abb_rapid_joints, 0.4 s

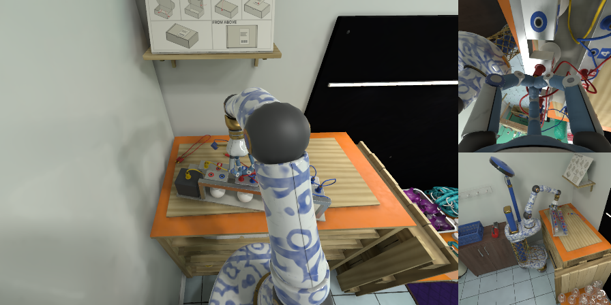R joints -24 27 -16 95 5 81 53, 436 79 1051, -36 -9 -93, 66 -73 -18, 0, tips 0 -7 133, 3 3 133, -8 4 134. Torso joints 571. Base. Head -3 46. Camera 20 147 1596, 70 -4 -72, -5 -100 0
MoveAbsJ [-23.9,26.6,-15.5,94.8,5.0,81.1,53.2], vmax, fine, tool0;
g_MoveTo 0.0;
Set_thumb [0.0,-7.3,133.4];
Set_index [3.2,3.5,132.6];
Set_middle [-8.2,3.6,133.6];
Set_torso [570.6];
Set_base [0.0,0.0,0.0];
Set_head [-3.0,45.8];

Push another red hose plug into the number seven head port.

MoveAbsJ [-23.9,26.4,-15.5,94.8,4.9,81.3,53.3], vmax, fine, tool0;
g_MoveTo 19.2;
Set_thumb [0.0,-17.3,132.3];
Set_index [16.1,8.7,132.4];
Set_middle [-15.5,8.9,132.5];
Set_base [-0.1,0.1,0.0];
Set_head [-3.0,45.9];
